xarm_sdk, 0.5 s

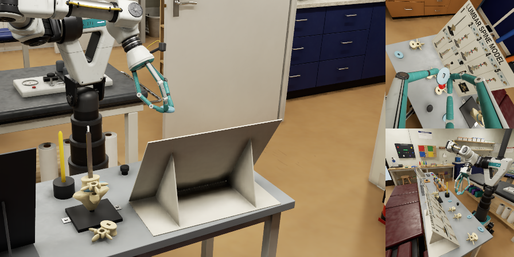R 529 -7 248, 56 17 -81, 40 -91 9, 22, tips 0 -39 199, 6 4 200, -5 3 200. Base. Camera 1762 -909 849, -71 58 -40, 62 78 4
arm.set_servo_cartesian([529.0, -7.4, 248.2, 173.8, -35.5, 27.0])
arm.set_gripper_position(108)
arm.move_thumb(0.0, -39.1, 199.0)
arm.move_index(6.3, 3.5, 199.6)
arm.move_middle(-5.3, 3.2, 200.4)
base.move(0.0, 0.0, 0.0)

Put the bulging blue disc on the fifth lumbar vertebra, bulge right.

arm.set_servo_cartesian([561.6, -107.7, 282.8, 173.7, -35.8, 52.6])
arm.set_gripper_position(37)
arm.move_thumb(0.0, -35.0, 198.5)
arm.move_index(6.4, 3.9, 199.4)
arm.move_middle(-2.6, -3.2, 198.5)
